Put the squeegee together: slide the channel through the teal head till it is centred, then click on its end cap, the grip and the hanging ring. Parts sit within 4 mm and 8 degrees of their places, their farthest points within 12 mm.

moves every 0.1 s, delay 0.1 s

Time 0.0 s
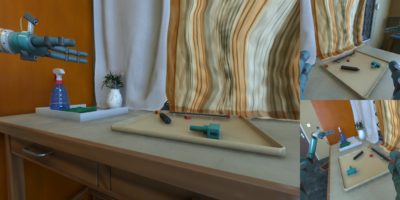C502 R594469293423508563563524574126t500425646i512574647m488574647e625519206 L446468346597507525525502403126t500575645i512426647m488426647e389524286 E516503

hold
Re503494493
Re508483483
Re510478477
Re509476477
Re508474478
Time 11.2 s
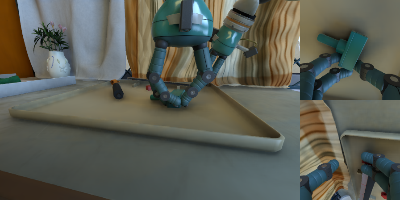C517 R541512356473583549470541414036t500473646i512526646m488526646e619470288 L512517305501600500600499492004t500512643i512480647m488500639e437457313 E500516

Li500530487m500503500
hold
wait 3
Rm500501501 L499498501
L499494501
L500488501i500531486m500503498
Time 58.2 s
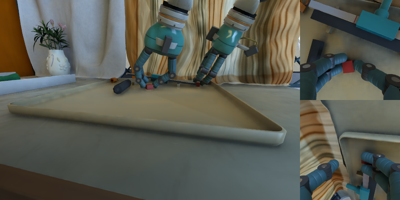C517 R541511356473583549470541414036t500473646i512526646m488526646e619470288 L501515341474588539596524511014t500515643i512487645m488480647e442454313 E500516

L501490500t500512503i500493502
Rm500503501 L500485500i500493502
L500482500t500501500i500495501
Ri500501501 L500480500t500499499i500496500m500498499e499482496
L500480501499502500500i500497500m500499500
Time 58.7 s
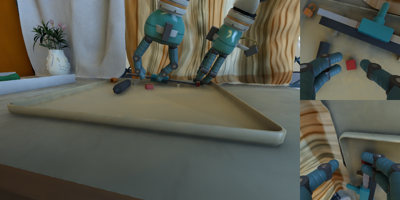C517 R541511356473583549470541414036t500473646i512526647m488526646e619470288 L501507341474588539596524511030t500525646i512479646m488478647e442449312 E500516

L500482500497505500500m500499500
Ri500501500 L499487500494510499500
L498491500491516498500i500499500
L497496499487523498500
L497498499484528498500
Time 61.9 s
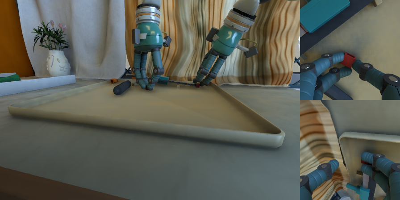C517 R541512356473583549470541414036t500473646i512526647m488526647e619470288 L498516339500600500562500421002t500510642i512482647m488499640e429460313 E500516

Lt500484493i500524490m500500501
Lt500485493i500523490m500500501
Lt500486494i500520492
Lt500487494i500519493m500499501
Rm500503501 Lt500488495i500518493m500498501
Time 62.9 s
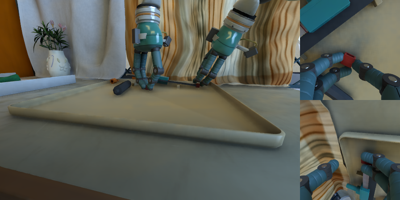C517 R541512356473583549470541414036t500473646i512526647m488526646e619470288 L498516339500600500562500421006t500511644i512482647m488495644e429460313 E500516

Ri500501500 L500485501t500494498i500516494
L499479502500501500500t500494498
L494477507500504501500
L487479513500508502500i500513495
R500502500 L478486521501513503500t500494498i500512496
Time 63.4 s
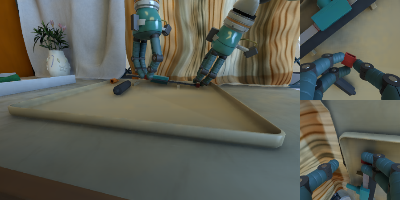C517 R541512356473583549470541414037t500473646i512526647m488526647e619470288 L496506341499600500558501419007t500513645i512484647m488494644e428455312 E500516

R500503500 L471492529502517504500i500511496m500499500
R500504500 L466497534502520505500t500495498i500512496
Rm500504501 L464500536502522506500i500511496m500499500
R500505501 L469504532502520505500t500495498m500499500
Ri500501501 L475506526502516504500
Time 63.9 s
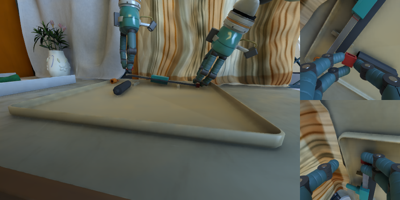C516 R541512356473583549470541414036t500473646i512526646m488525646e619470288 L480503358491599505527507404008t500514645i512484647m488493644e424454311 E500516

Rm500505502 L485509517501511503500t500493497i500512496m500501500
L493511509501506502500
Rm500506502 L499510504t500492497i500513496m500502500
L501506501i500513495
Ri500502501 L501503500
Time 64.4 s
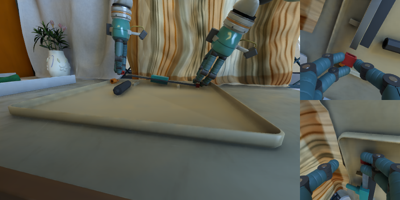C516 R541512356473583549470541414035t500473646i512525647m488525646e619470288 L474508364489599508513510401007t500514645i512484647m488494644e424456311 E500516

Rm500507502 Lt500494498i500511496m500499500
hold
Lt500495498i500510496
Ri500502500 Lm500498500
Ri500503500m500508502 L501501501
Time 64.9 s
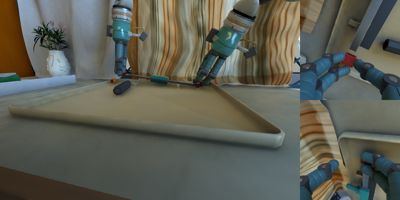C516 R541512356473583549470541414036t500473646i512525647m488525646e619470288 L474508364489599508513510401008t500514645i512484647m488493644e424456311 E500516

L502501501499500499500t500494498i500511496m500499500
L502501501499500498500t500492497i500512496m500501500
Rm500508503 L503501501500500498500t500491496m500503499
L503501501500500498500i500513495
L504501501t500491497
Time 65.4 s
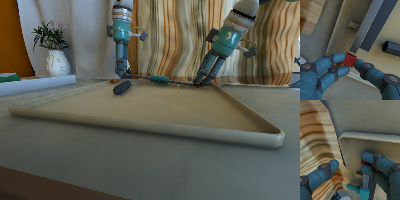C516 R541512356473583549470541414036t500473646i512526647m488525646e619470288 L475508364491599508514509401008t500514645i512484647m488494644e424457311 E500516

L504501500t500492497i500513495
Rm500509502 L505501500
L504501500i500512495m500499500
L503501500
Ri500501501 Lt500493498m500499501
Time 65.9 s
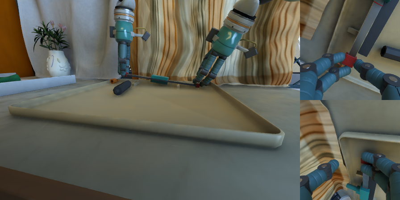C516 R541512356472583549470541414036t500473646i512527647m488525647e619470288 L477509364492599508514509401007t500514645i512484647m488494643e425457312 E500516

L501500500
Lt500492497
Rm500510502 Lt500492497i500511496
hold
Lt500494497i500510496m500499500
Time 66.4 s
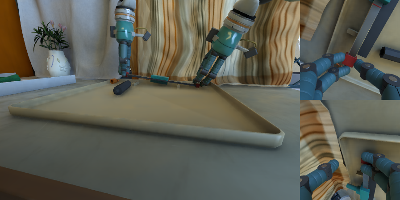C516 R541512356473583549470541414036t500473646i512526647m488525647e619470288 L478509364492599508514509401008t500514645i512485646m488493644e425457312 E500516

Ri500501500m500510501 Lt500494498i500509497
L501501501499500500500t500495498
L502501500498500500500t500493497i500511496
R499506500 L505501499498500501500
Rm500510502 L506501500498500501500m500501500
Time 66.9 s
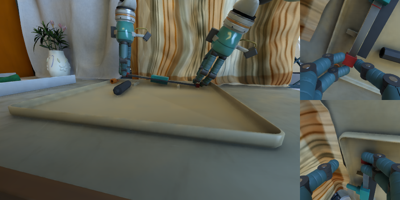C516 R541512356473583549470541414037t500473646i512527646m488525646e619470288 L478509364492599506514507401009t500514645i512484646m488493644e427457312 E500516

R498506501 L508501499t500492497i500512496
R497506501m500511502 L510502498499500500500i500513495m500502499
R496507501 L511502498
R495507501i500501501 L512502498i500512496
Rm500512503 L512502498t500492497i500510497m500502499
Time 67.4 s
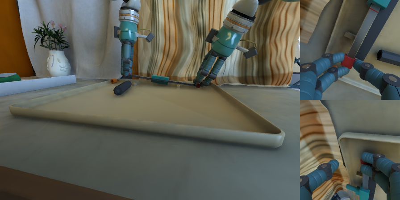C516 R541512356474583549470541414035t500473646i512525646m488524645e619470288 L480509363489599504515506401008t500513645i512483647m488492645e430457313 E500516

Rm500513503 L511502498
R495506502 L508501499
R496505502i500503502m500515504 L505501500t500495497m500503499
R497505501 L502501501t500495498
R499505501m500515504 L499500501i500511497
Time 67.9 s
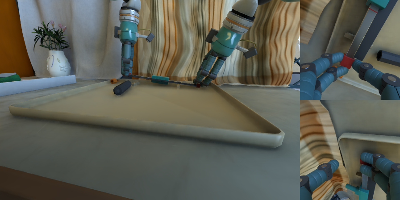C516 R541512357474583548470541414036t500473646i512526646m488524646e619470288 L480509364490599504514506401008t500512644i512482647m488490645e429457313 E500516

R499505500m500515503 L497500501t500493497
Ri500502501 L497500501
L497500501t500495497i500509497m500500501
Lt500495498m500499501
Lt500494497m500501500
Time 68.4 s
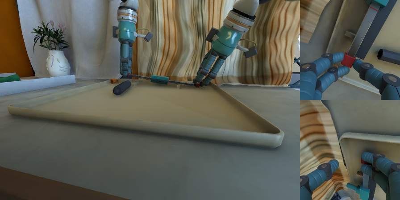C516 R541512357473583549470541414037t500473646i512526647m488526647e619470288 L479509364491599504514506401009t500513645i512483647m488492645e428457312 E500516

R500506500m500515502 Lt500492497
hold
R500505499
R501505499i500501500
R503504499
R505502498 Lt500494498i500508498
R506500498 L498499500500499501500
R507499498i500499500m500511501 L498499497500498501500
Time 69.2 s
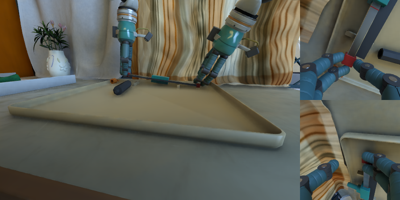C517 R542511356472583549469541414039t500473646i512528647m488530648e620470287 L479509363491599504514505401008t500514645i512484647m488493645e428457312 E500516

R507496498 L497498492500495501500
R507492498i500499499m500506500 L496498486500492501500t500494498i500506498m500499500
R505488498m500501500 L497498477500488501500t500495498i500505498m500498500
R502484498500500499500m500495499 L498499469500485501500t500496498e483494495
R497483492498502499500m500490498 L501500462500482500500
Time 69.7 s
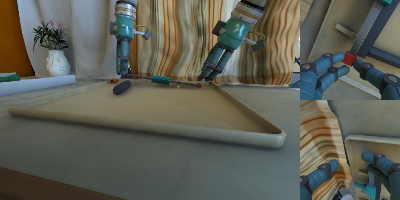C517 R544506355473583549470541414042t500473646i512526646m488536648e621467285 L478508353489599503530506405009t500513645i512483648m488491645e422455311 E500516

R493483484496505499500m500491498 L503501457500479500500t500495498i500507498
R488485473493509500500m500494499 L506502454499477499500t500492497i500508498m500502500
R484486464491513500500m500497500 L509501454499477499500t500491496i500510497m500503499
R482487460489515499500e486489515 L513501455500477499500
R483489461489514499500e483488516 L517502456500476499500t500493497
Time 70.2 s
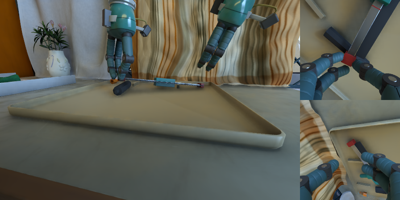C517 R538499340482589541454529416037t500473646i512526646m488527647e617462290 L482509329490599499566506425007t500512644i512482648m488493644e416455309 E500516

R487492468491511499500e486491513 L521502458500476499500t500494498
R491495478494508500500 L524502460500477499500t500495498e516496504
R495497489496504500500 L527502464500478499500m500499500e518493504
R498499496 L527502467501479499500t500495498i500510497m500499501
L525504472501481499500
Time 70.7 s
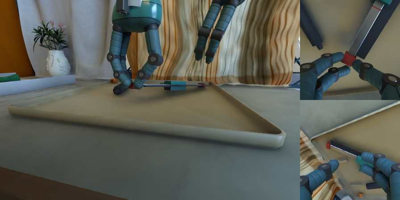C517 R533496329487593534444522420037t500473646i512526646m488526647e612459294 L495510308493600496591505458007t500512644i512482648m488493644e424452311 E500516

L521506478501484498500
L516505485501489498500t500496498i500509497
L510505490502493498500t500496499m500499500
L506505494502496498500
L502504497
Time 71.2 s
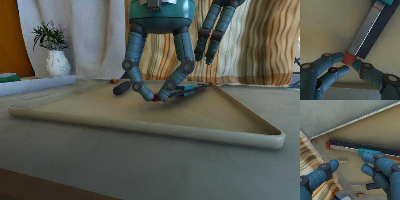C517 R533496329487593534444522420037t500473646i512526646m488526647e612459294 L503513300496600498597503476008t500513645i512482648m488492645e431453312 E500516

L500503500501499499500t500496498i500508497
L500502500i500507498
Lm500499500
Lt500495498
Lt500494498i500509498m500501500
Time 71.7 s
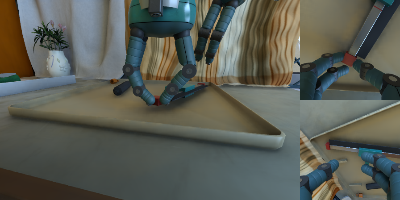C517 R534496329487593534444522420037t500473646i512526646m488526647e612459294 L503514300497600499597502477009t500513645i512483648m488491645e431453312 E500516

Lt500493497i500509497m500502499
hold
Lt500494498m500501500
R498503503500501500500 Lt500495498
R497507508
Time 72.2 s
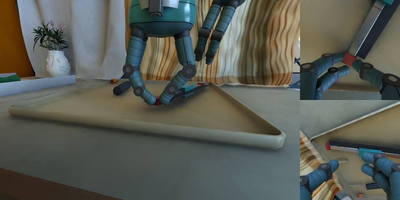C517 R533497330487593534443522420037t500473646i512526646m488526647e611459295 L503514300497600499597502477008t500512645i512483648m488493645e431453312 E500516

R494513516499502499500
R492519522498503498500 Li500508497m500499500
R491523522498502498500 Lt500496498
R493523519498502499500 Lt500496499
R495518512 L500500500t500495498
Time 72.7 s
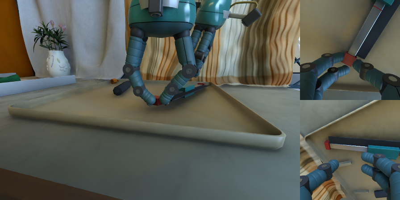C517 R530507340491595531441520422037t500473646i512526646m488526647e605465300 L503514300497600499597502477008t500513645i512483648m488492645e431453312 E500516

R496512503 Lt500493497i500509497m500501499
R497506498 Lm500501500
R497502497
R498499498 Lt500492497i500510497m500501500
R499496499i500501501
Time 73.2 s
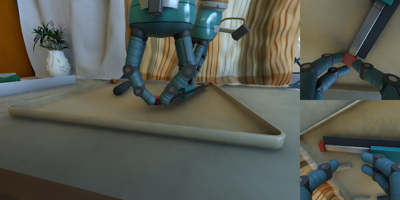C517 R528510340491595531440520422036t500473646i512525646m488526647e604467301 L503514300497600499597502477008t500512644i512483648m488493645e430453312 E500516

R500491500 Lt500493498
R501487501 Lt500494498
R501485502 Lt500495498i500510497m500499500
R501486502 Lt500496498i500509497
R501490501 Lt500497499i500508498m500498501
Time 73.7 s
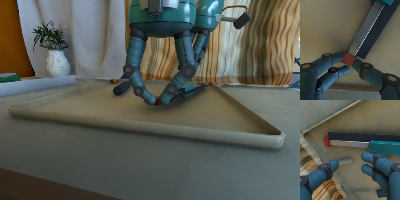C517 R528503340491595531441520422037t500473646i512526647m488526647e603464301 L503514300497600499597502477008t500512645i512482648m488493644e430453312 E500516

R501495500
hold
hold
R500504501 Lt500497499i500506498m500499500
R501508501501501501500 Lm500498500
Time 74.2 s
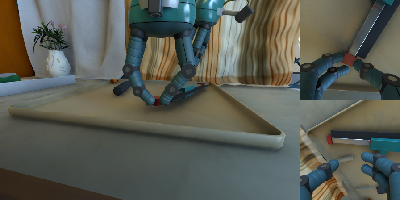C517 R529503341491595531440520422037t500473646i512526647m488526647e603464301 L503514300497600499597502477009t500513645i512483648m488491645e430453312 E500516

R502513501 Lt500498499
R502515500501500502500 Li500505498
R501514499501500501500 Lt500497499i500506498
R499510498 Lt500494498i500506498m500501500
R497506497 Lt500492497i500508498m500503500
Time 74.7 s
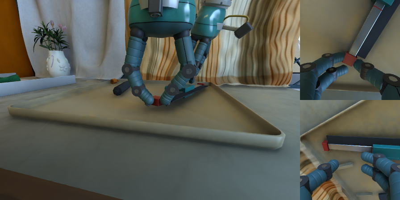C517 R529509340490594533439521423037t500473646i512526647m488526647e605468300 L503514300497600499597502477010t500514645i512483648m488490645e430453312 E500516

hold
R499499499 Lt500494497i500508497
R500495499i500501500 Lt500496498i500508497m500499500
R500490500 Lt500498499i500507497
R501486501 Li500506498m500498500
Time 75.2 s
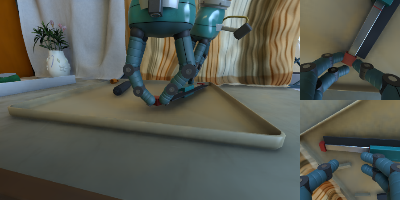C517 R529508340490594533440521423037t500473646i512526647m488526647e605467300 L503514300497600499597502477009t500513645i512483648m488491645e430453312 E500516

R501485502 Lt500496499i500506498m500499500
R501486502 Lt500493498i500507498m500501500
R501492501 Lt500492497i500508497m500502499
R501497500 Lt500493497
R500499500 Lt500495498i500508498
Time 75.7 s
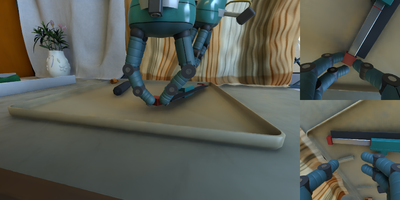C517 R529502340490594533439520423037t500473646i512526647m488526647e605465300 L503514300497600499597502477008t500512645i512482648m488492645e430453312 E500516

Lm500499501
hold
Lt500496498
Lt500497499i500508498
R500504501 Lt500498499i500507498m500499500
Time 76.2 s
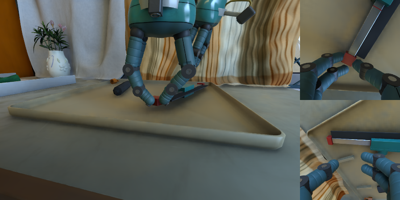C517 R529502340490594533439521423037t500473646i512526647m488526647e605464300 L503514300497600499597502477009t500513645i512482648m488491646e430453312 E500516

R500508502500500499500e501501500
R500513502499500499500e498501501 Li500506498
R500515501499500499500
R499514500499500499500 Lt500495498
R499511498 Li500506498m500501500
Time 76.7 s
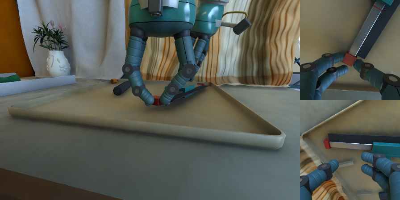C517 R529509341491594532440521423037t500473646i512526647m488526647e604466301 L503514300497600499597502477010t500514645i512483648m488490646e430453312 E500516

R498506497
R498502497 Lt500494498i500507498
R498498499
R499494500 Lt500496499
R500489501
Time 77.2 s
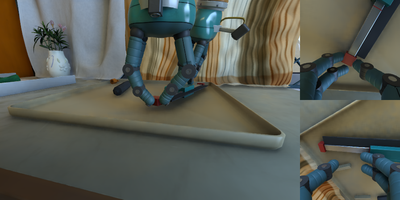C517 R528509340492594532440521423036t500473646i512526646m488526647e604467301 L503514300497600499597502477009t500513645i512483648m488491646e430453312 E500516

R502485501 Lt500497499i500506498m500499500
R502485501 Lt500497499
R501488502 Lt500498499i500505498m500498500
R500492501
hold
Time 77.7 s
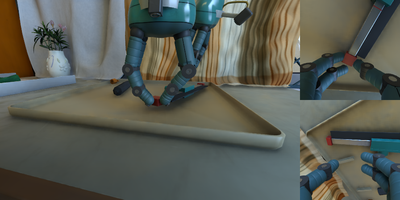C517 R529502341491594532440520423037t500473646i512526647m488526647e603464301 L503514300497600499597502477011t500514645i512483648m488489646e430453312 E500516

R500499500 Lt500494498i500506498m500501500
Lt500492497i500507498m500503499
Li500508498m500504499
Lt500494497m500502499
Lt500495498
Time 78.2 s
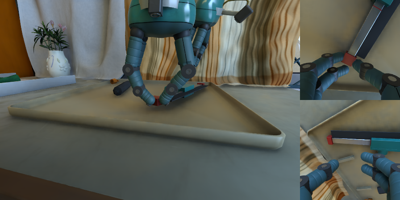C517 R529502341491594532440520423037t500473646i512526647m488526647e603463301 L503514300497600499597502477008t500512645i512482648m488492645e430453312 E500516

Lt500496498i500508497m500499500
Lt500497499i500506498
Lt500499499i500502499m500500501
Lt500501500i500499500m500499500
Lt500502500i500498500m500499500
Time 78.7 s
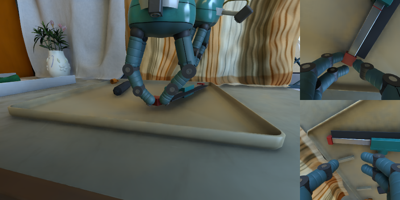C517 R529502341491594532440520423037t500473646i512526647m488526647e603463301 L503514300497600499597502477010t500514645i512481648m488491645e430453312 E500516

Lt500503500i500497500m500497500
Lt500504500i500496500m500495500
Li500498500m500494500
Lt500503500i500500499m500494501
Li500502499m500495502
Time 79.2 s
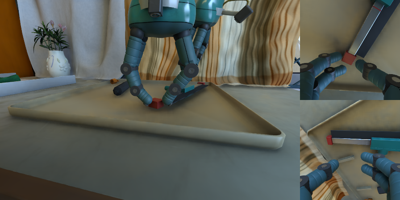C517 R529502341491594532440520423037t500473646i512526647m488526647e603463301 L503514300497600499597502477019t500518645i512478648m488485645e430453312 E500516

L500498500i500502499m500496501
L500495500t500504501i500499500m500494501
L500490500i500498499
L500485500
L500483500
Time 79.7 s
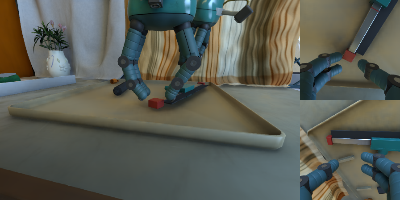C517 R529502341491594532440520423037t500473646i512526647m488526647e603463301 L503510300498600499597502477027t500522646i512478646m488479647e430451311 E500516

L500483500t500503500i500497500m500497500
L499484503t500504500i500496500m500496500
L496486506501499500500i500497500
L489490514503498499500
L483493523504497499500
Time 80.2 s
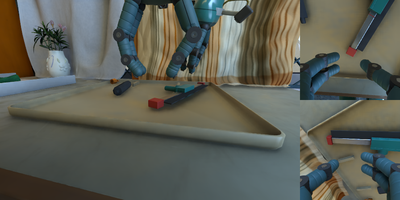C517 R529502341491594532440520423037t500473646i512526647m488526647e603463301 L501502303498600501598502478034t500526646i512475646m488475647e427447310 E500516

L476497532506495498500
L471499539507494498500e467500491
L470501541507493498500e469500490
L472502539507493498500
L477505531506495499500
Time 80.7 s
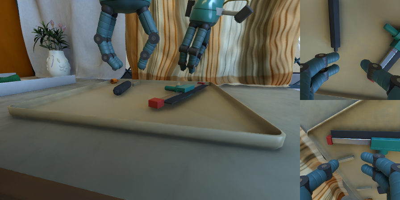C517 R529502341491594532440520423037t500473646i512526647m488526647e603463301 L486501323501599513599500489035t500526646i512474646m488474647e412448306 E500516

L483508523505497499500
L490510513
L496510505501499500500
L500508501
L501505500
